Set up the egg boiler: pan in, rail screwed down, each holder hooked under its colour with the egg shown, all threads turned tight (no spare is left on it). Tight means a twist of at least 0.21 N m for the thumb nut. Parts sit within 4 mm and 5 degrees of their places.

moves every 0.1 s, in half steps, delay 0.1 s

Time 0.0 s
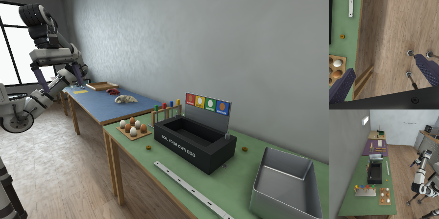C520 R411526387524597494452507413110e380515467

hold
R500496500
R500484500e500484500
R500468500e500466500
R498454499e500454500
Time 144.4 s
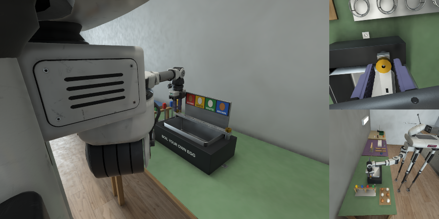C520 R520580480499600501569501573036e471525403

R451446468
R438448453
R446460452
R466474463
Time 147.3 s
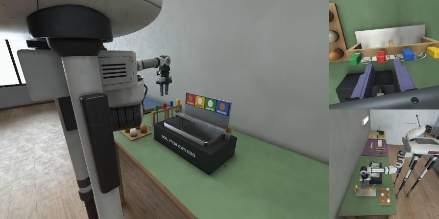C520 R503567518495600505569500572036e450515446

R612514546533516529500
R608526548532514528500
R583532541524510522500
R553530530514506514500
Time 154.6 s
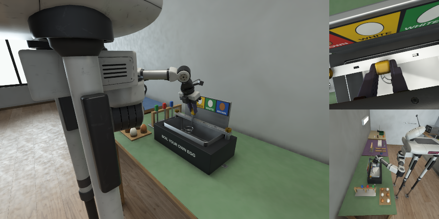C520 R541575451530592524563500422022e433525442

R500510500
R500510500
R500510500
R500510500
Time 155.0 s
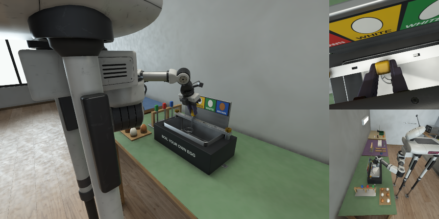C520 R541577451531592525563500422022e432526442

R500510500
R500510500e496514502
R500512500
R500512500
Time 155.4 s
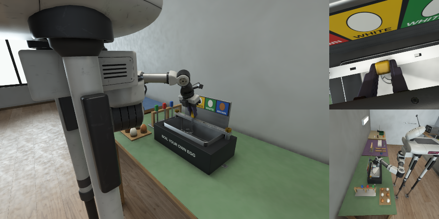C520 R541580451531592525563500422022e432528443

R500508500
hold
hold
R500502500499500502511
hold
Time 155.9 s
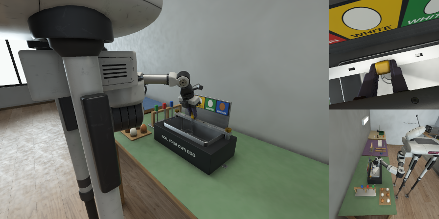C520 R541580451531592525563500422022e433528443

hold
hold
hold
hold
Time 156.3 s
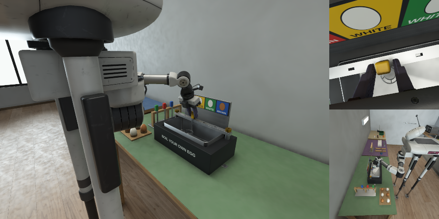C520 R541581451530592525563500422033e433528443

R497488498
R489468491
R480446487498498499500
R473426483498496499500
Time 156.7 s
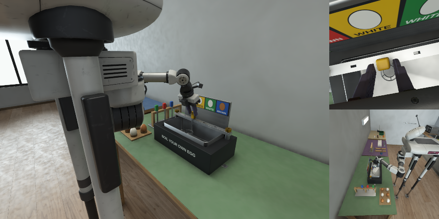C520 R539575450530592524563500423033e431525442

R465418490497486500505
R459418503495474503500
R453430527491462505500
R450448552491454505500
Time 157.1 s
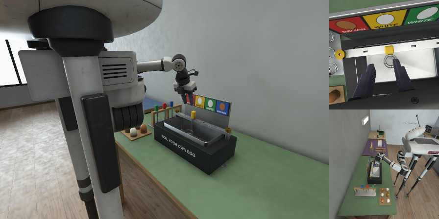C520 R530558451524593526576498435038e426516437

R450470572491446505500
R453490585491442505500
R456500590493442505500
R459504593498442506500
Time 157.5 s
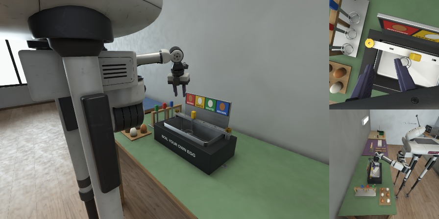C520 R520555467510596527595498470038e426511435

R461504594501442506500
R463506594502442504500
R466508593505442504500
R470514592506440505500
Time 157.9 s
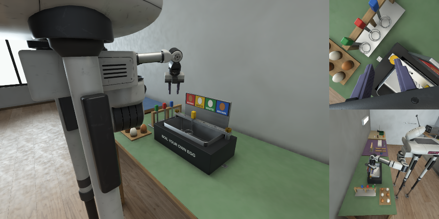C520 R512556487495596529599501512038e431507437

R471530584509440505500
R470550576512442504500
R468572566512448504500e525534523
R466588555512458504500
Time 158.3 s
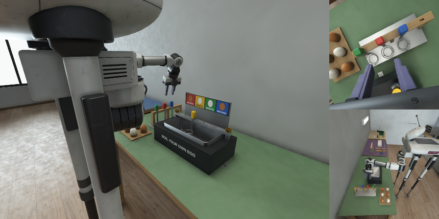C520 R505565503480593530586502552038e439510441

R471592543509470502500
R478580531
R485564522503496500500
R488550516
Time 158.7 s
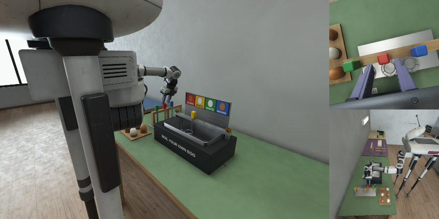C520 R500582511475592530578500563038e439519444

R491534511
R495516506
hold
R501500498
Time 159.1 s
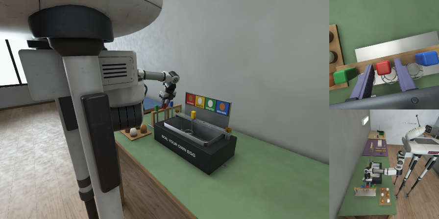C520 R499586512475592531578500563038e439521444

hold
R500500500500500500479
hold
hold
hold
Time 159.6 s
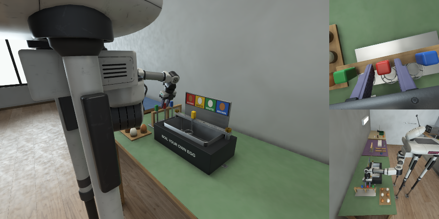C520 R499586512475592531578500563025e439521444

hold
hold
R500490500500500500492
R500470500
R502446497
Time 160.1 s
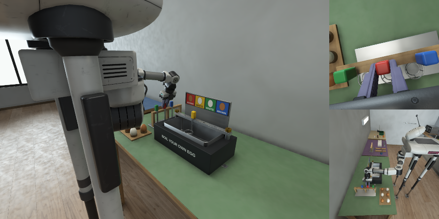C520 R499585512475592531578500563022e439520444

R505430491500502500500
R512416482500510500500
R517402475500522500500
R521398468500534500500
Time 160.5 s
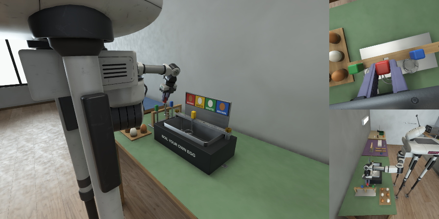C520 R501570510477592532581500559022e438511441

R520404462500544500500e473464476
R517418453500548500500e465494483
R515430443498550499500e458504482
R515446433498552499500e456498478
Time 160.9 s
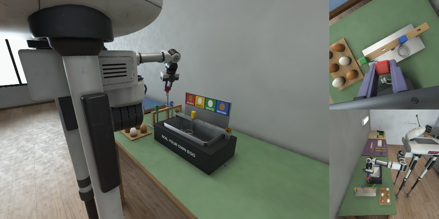C520 R505551501488592538595500531022e431507436

R517460421500552500500e458494476
R519478413499550502500e459500478
R521492409499550502500e463512483
R525504408500552500500
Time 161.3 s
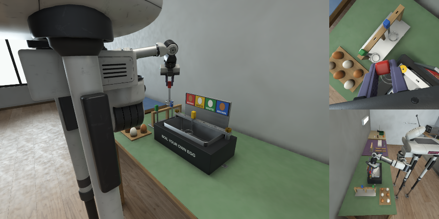C520 R509543484502592540600501494022e423507432

R527512406498552499500
R529522413498550499500
R534536422497550500500
R541552443497550500500
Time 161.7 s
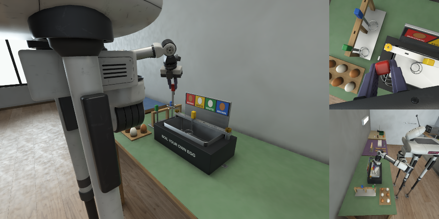C520 R515546465516592536591500458022e418513431

R545566469500550500500e503540515
R545580498500546500500e511542519
R545590521498540499500
R543586529498528499500
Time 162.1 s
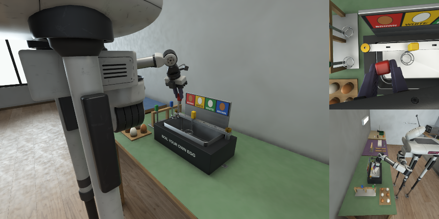C520 R524561460527592528571501429022e420523435

R533570526500516500500
R520544516
R509518507
hold
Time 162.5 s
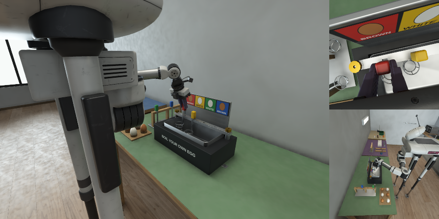C520 R530574465530592524563500422022e423529438

hold
R497500500
hold
R499502502501500498500
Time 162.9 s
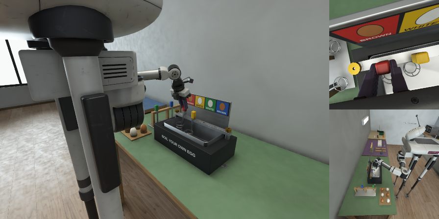C520 R530574465530592525563500422022e423529438

R500504500
R500508500
R500510500
R500510500
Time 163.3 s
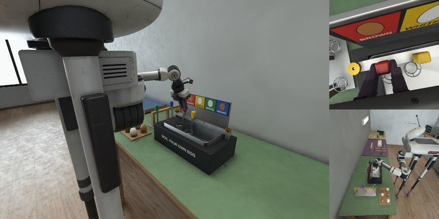C520 R530575465530592525563500422022e422530438

R500510500
R500510500
R500510500
R500510500
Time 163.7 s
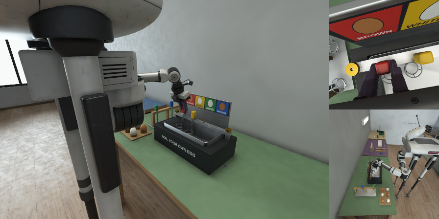C520 R530577465531592525563500422022e422531438

R500510500
R500510500
R500510500
R500510500
